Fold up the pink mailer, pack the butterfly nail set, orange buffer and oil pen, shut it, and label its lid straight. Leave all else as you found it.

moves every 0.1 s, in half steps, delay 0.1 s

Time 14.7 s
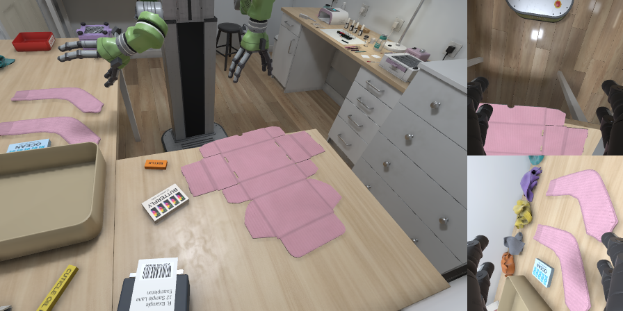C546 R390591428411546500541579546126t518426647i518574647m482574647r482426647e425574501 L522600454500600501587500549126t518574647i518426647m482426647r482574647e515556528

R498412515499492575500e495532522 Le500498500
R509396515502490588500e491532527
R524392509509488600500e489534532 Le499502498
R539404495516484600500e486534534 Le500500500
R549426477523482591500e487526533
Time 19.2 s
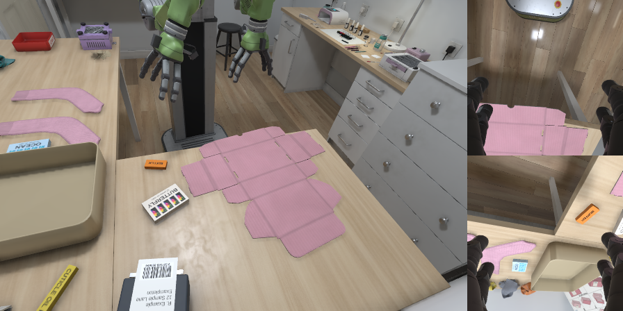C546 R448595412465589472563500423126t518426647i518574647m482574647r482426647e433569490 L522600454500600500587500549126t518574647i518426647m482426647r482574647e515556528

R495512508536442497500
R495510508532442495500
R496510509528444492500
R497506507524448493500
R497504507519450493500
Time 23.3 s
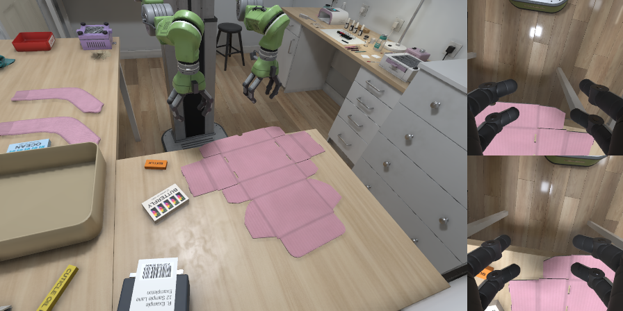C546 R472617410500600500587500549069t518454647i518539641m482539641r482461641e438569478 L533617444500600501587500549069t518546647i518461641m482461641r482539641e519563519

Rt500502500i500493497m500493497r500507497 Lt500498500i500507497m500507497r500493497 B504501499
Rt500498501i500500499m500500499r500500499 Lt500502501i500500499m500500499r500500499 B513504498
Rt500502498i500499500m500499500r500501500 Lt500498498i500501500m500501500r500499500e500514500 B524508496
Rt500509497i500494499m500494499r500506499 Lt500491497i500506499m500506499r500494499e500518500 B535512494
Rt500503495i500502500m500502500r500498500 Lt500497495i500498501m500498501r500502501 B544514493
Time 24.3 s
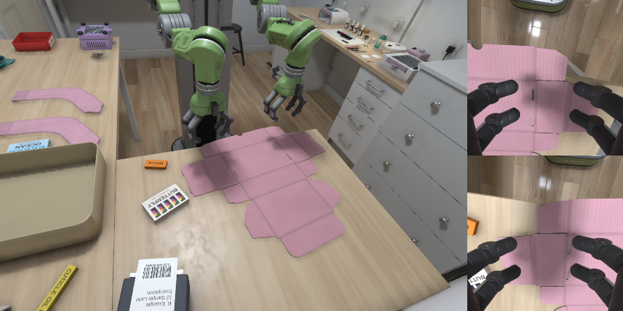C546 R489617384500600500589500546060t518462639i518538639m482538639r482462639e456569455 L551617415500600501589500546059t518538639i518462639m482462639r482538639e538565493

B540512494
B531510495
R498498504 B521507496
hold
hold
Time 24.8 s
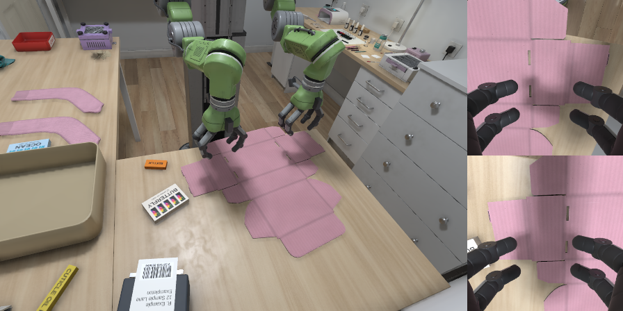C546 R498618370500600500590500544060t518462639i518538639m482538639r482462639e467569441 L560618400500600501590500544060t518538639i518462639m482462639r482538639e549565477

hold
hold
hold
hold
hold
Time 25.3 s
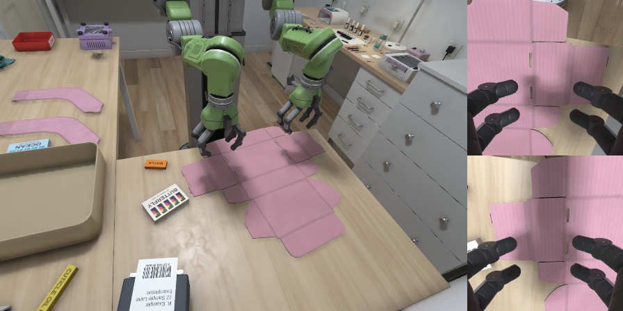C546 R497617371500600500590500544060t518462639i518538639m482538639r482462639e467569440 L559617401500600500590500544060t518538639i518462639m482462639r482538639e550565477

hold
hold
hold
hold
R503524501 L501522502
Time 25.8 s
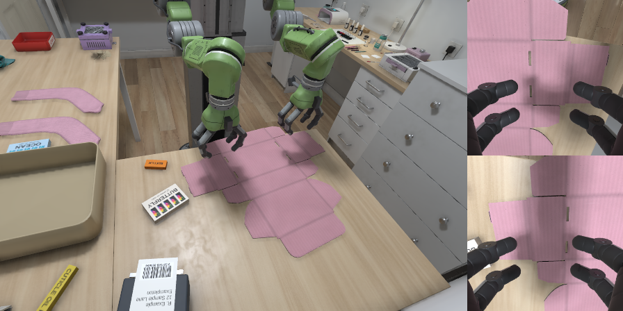C546 R497617371500600500590500544060t518462639i518538639m482538639r482462639e467569440 L559617401500600500590500544060t518538639i518462639m482462639r482538639e550565477

R505548501 L505548501
R507562503 L507562503
R505560501 L505560504
R505560504498498501500 L503558505
R505556504 L503554505
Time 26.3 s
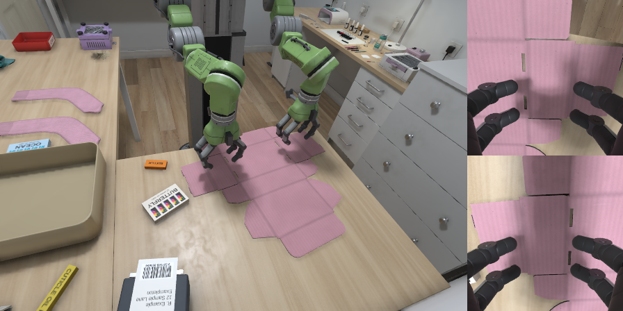C546 R498630370500600501590500544060t518462639i518538639m482538639r482462639e467573441 L560630401500600501590500544060t518538639i518462639m482462639r482538639e550569477

R502544503 L503544505497498499500
R501534502499500498500 L502532503
R499524503 L501524502
R499518503 L500518500
L498510501500500500500
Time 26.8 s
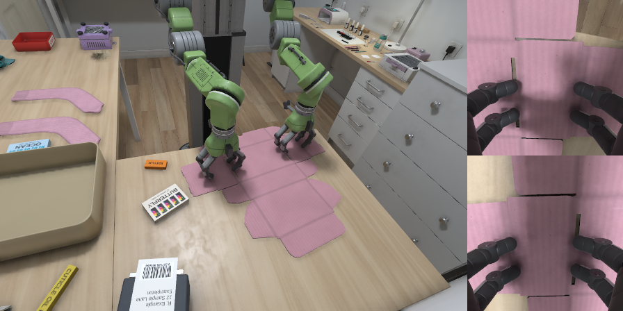C546 R499640371500600500589500545060t518462639i518538639m482538638r482462639e467577441 L561639402500600500589500545060t518538639i518462639m482462639r482538639e550573478

R498508501
hold
hold
R504508500501502502500 L506504494500504500500
R510508497501506502500 L516504483500506500500i500499500
R517508494500512500500i500501501m500501501 L527504472502510499500
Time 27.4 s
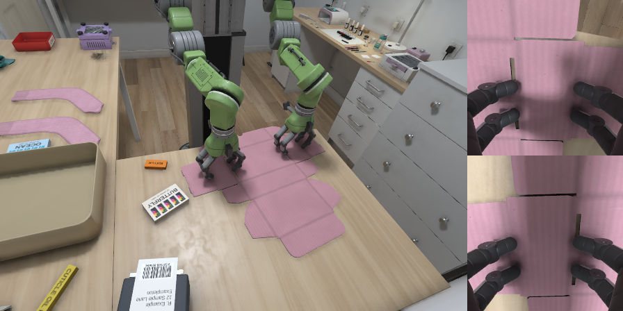C546 R499640371500600500590500544060t518462638i518537638m482537638r482462638e467577441 L561640401500600499590500544059t518538639i518462639m482462639r482538639e550573477

R522506494500514500500 L535502465502512499500m500499500
R522506494500512500500i500502501 L534502468500512500500
R517508497500508500500t500502500m500502501 L527502474500510500500
R510508501500506500500r500499501 L513502487
Rt500503500i500503502 Lt500501501
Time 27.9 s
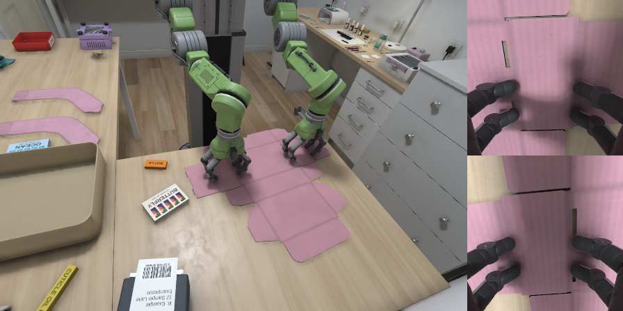C546 R503640369500600499593500536061t518460639i518537638m482537638r482462638e469575438 L568640393500600500593500536061t518537638i518461638m482462639r482538639e553571469

L501502502i500502501
Rt500504499
R502506503t500503500i500499497m500498497r500502497 L501500502t500499498i500502500m500503496r500497496
R502494503t500502500i500493492m500492492r500508492 L501490502t500492492m500509492r500491492
R503478501i500489492m500488492r500512492 L502474499t500489492m500512493r500488493
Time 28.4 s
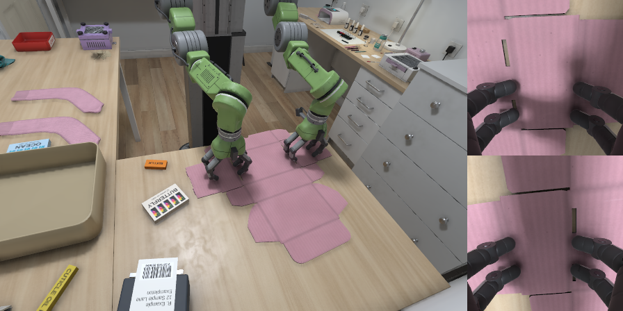C546 R504640368500600499594500535061t518460639i518537638m482538638r482462638e470575438 L568640393500600500594500535061t518538639i518461639m482462638r482537638e554571468

R503462486502500496500i500489495m500489495r500511495 L511460487498500504500m500511496r500489496
R504456467503500493500i500491498m500491498r500509498 L519456474497500507500t500495498m500509498r500491498
R506464440504500488500i500495500 L534466451496500512500m500506499r500494499
R509478422505500485500i500495500m500495500r500505500 L543480436495500515500t500498500m500505500r500496500
R508484418507500484500t500511494i500492497m500492497r500508497 L547486431493500516500t500497500m500503500
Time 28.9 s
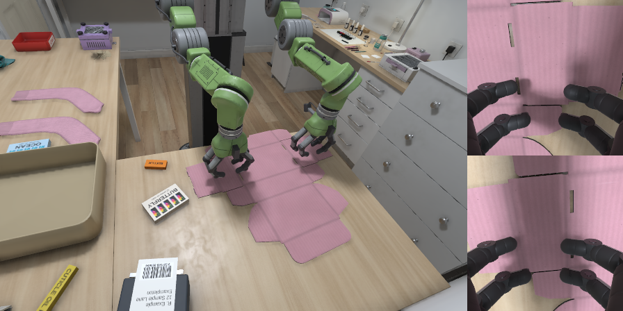C546 R505632362504600502594495535045t518462639i518523630m482523630r482477631e471571432 L572632387496600498594505535047t518526630i518462638m482477631r482523631e557567463

R507486428505500485500t500506492i500498500m500498500r500502500 L543488439494500513500t500497500m500499500r500500499
R504488446503500489500t500510493 L532490457495500510500t500492498i500511498m500507496r500492496
R503490466500500493500t500510496 L521490473495500508500t500501500i500502497m500501500r500499500
R501492486500500496500t500509499 L510494489t500499501i500506493
R501494497t500504499i500499500 L502496496t500500501i500507494
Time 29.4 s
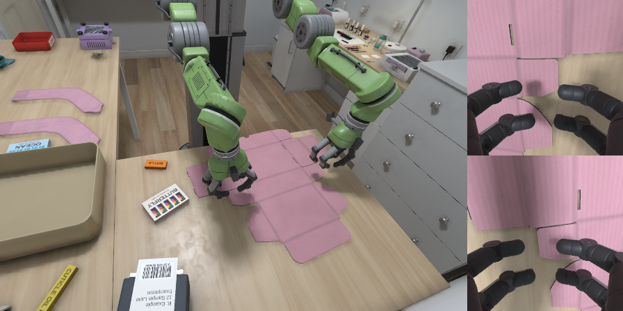C546 R507630345515599507592484535030t518474631i518520630m482519630r482481630e473561415 L582630373484599495592516535036t518520629i518468637m482482629r482517629e566558449

Rt500505498i500492497m500492497r500508497 L499498503i500509496
Rt500502500i500500501m500501500r500499500 Li500508498m500499500
R501504502t500501501i500502501m500502501 L499502505500498500500i500506499
R503518505500494500500 L495518522500492500500t500498499i500506498m500505498r500495498
R504536507500488500500i500502500r500498501 L492536540500488500500t500493496i500511494m500512494r500488494
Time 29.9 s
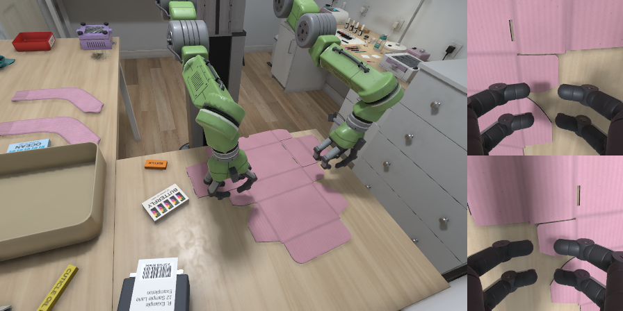C546 R507630344516599506592483535021t518481630i518518630m482518630r482482630e473561414 L582629372484599494592517535027t518520631i518477631m482480631r482520631e566558449

R504544507500490500500 L493546535500490500500t500501500i500501500m500499500r500501500
R503542505 L498542515t500502501m500495502
R500538504 L498540504
R499534503 L497534499
R502520503 L495522499
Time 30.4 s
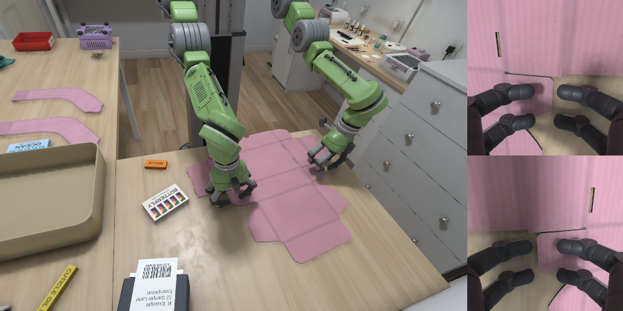C546 R508640345515598508590483540024t518480631i518520631m482520631r482480631e474562412 L581640378484599493590517540022t518519630i518481630m482481630r482519630e565564454

R508506505 L492504498
R508502509 L489502502t500501501
R508502509 L488502500r500501501
R508502509 L490502499
R509502506t500499501 L490500499
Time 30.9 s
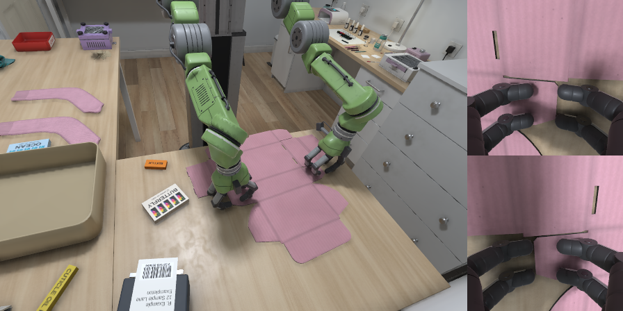C546 R510642346515599507590483540023t518481630i518520631m482520631r482480630e475562412 L579642377485599493590517540024t518520630i518480630m482480630r482520630e564564453

R506496506 L493494500
R506488506r500500501 L493488500
R507482508t500501500 L493482500r500499500
R507476508t500502499 L492476498498500501500t500498499
R510472508501500495500t500503498r500503499 L489470497496500505500t500497499r500497499
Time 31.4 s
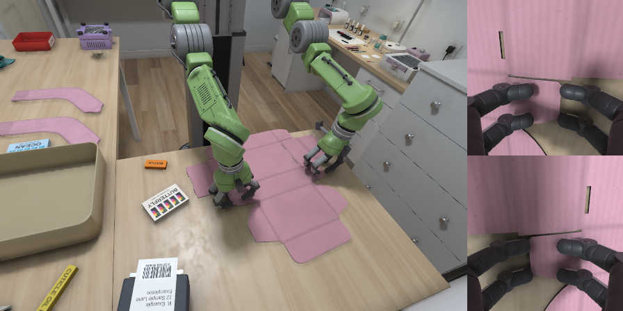C546 R511640346515599507590483540027t518477632i518520631m482520631r482478632e475562413 L579641376485599494590517540026t518523632i518480630m482480630r482522632e564564453

R511468510504500491500t500504498 L486468497496500509500t500496498
R515464510506500482500t500505498 L484466496492500517500t500495498r500496498
R519466512510500475500t500506498r500505498 L479464492488500523500t500494498r500495498
R524470513515500470500t500506497 L475470490487500529500t500494498r500495498
R528476516516500469500t500506498r500505498 L472476489486500532500t500494498r500495499
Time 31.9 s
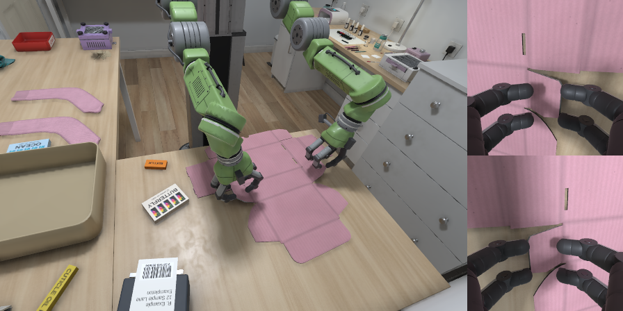C546 R513632347525596510588473539027t518477631i518520631m482520631r482478631e473561413 L576632375475596488588527539026t518522631i518480630m482480630r482522631e565562455

R531482516515500470500t500505499 L469482488486500532500t500496500
R531488516513500471500r500501501 L468486486488500531500
R532492518512500477500t500500502r500499502 L466492486490500525500t500500502r500501502
R535496519508500483500r500497503 L466496486492500517500t500502502r500503503
R536502520t500497504r500496504 L464502487497500507500t500503503r500504503
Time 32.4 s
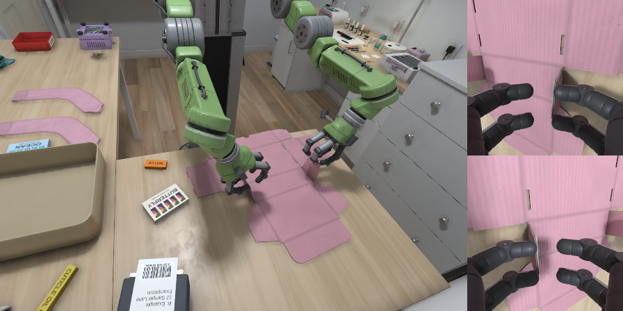C546 R521627351547586521578449535019t518485627i518520631m482520631r482485628e470559411 L569626372453586479578552535019t518515628i518480630m482480630r482515628e568562455

R536508520499498503500t500496504r500495504 L462508488502500496500t500504503r500505503
R535508519494500513500t500496503r500497501 L463510485504500488500t500504503
R532510518490500518500t500497501 L465512489507500481500t500503501
R528518518491500520500t500497500 L469516491509500480500t500503501
R525524515492500517500 L471524492507500481500
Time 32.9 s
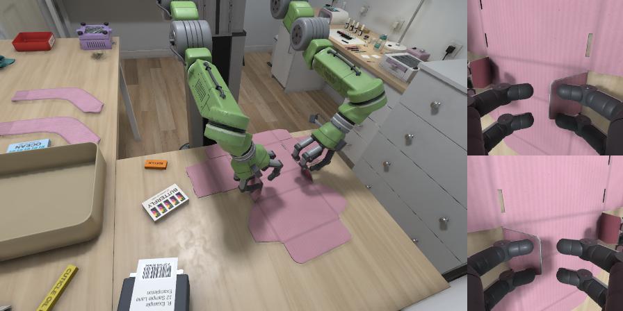C546 R529629354543588519580453536023t518481632i518520631m482520631r482480631e475561414 L560629368457588481580547536023t518520631i518480630m482480630r482520631e563562453

R519530512494500513500 L481530493504500488500
R511532507495500508500 L489534497503500493500r500500499
R505534504t500501500 L495532499
R499526503 L498524501t500500499
R494492501500500500500 L503492505
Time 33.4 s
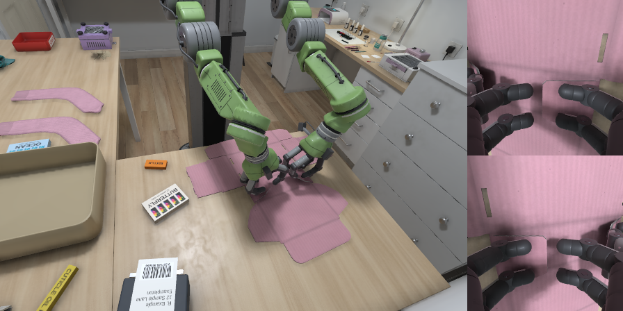C546 R533636356534593515585463538025t518479631i518520631m482520631r482480631e480562415 L556636366465593485584538538025t518521631i518480630m482480630r482520630e560562450

R489454497498500501500e495500503 L510456508501500497500
R477426493495500510500e497502502 L522428513504500488500e499486505
R459420490491500520500t500500499 L534418521508500479500t500499500
R435434490490500525500 L551434542512500477500
R416456500491500524500 L557456563512500477500
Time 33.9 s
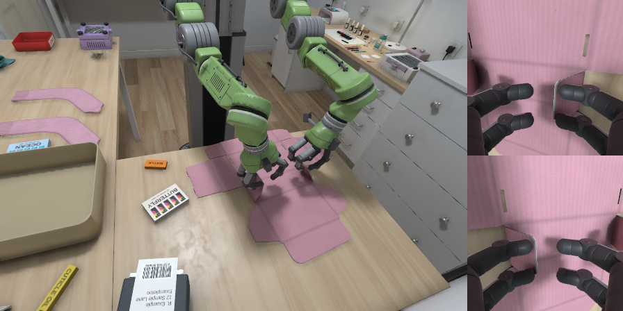C546 R529626354528595512587470539024t518480631i518520631m482520631r482480631e478562417 L560626369473595487587530539025t518521631i518480630m482480630r482520630e559561452

R408482533494500518500 L537482592508500483500
R408498568496500509500 L510498616
R411508592 L489508628503500498500
R413510600 L483510630
R420516600 L480516625
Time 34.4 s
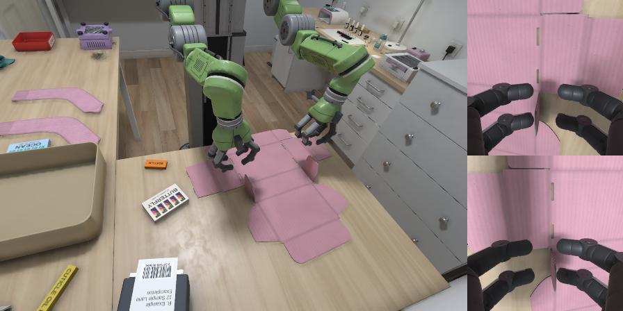C546 R507621364516598506590483540024t518480630i518520631m482520631r482480631e468569432 L568621392484598492590518541024t518520631i518480630m482480630r482520630e556565471

R428524593 L480524617
R443538576e466518579 L480538594
R459550560 L482550570
R476550541 L486550546
R486542527 L490542530
